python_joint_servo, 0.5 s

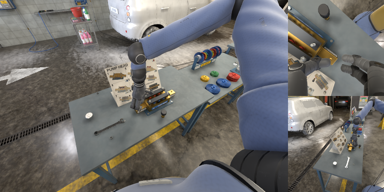R joints 111 32 -118 127 -67 4 40, 593 -121 119, 0 0 -100, -78 63 -1, 28, tips 0 -26 159, 15 24 160, -15 24 160. Torso joints 720. Base. Head -15 46. Camera 134 -26 696, 67 -18 -72, -26 -97 0
arm.servo_j([1.944, 0.561, -2.067, 2.216, -1.162, 0.074, 0.705])
arm.gripper.move(0.028)
arm.move_thumb(0.000, -0.026, 0.159)
arm.move_index(0.015, 0.024, 0.160)
arm.move_middle(-0.015, 0.024, 0.160)
torso.move(0.720)
base.move(0.000, 0.000, 0.000)
head.move(-0.261, 0.805)

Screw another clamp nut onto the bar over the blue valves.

arm.servo_j([1.921, 0.365, -2.051, 2.263, -1.104, 0.034, 0.036])
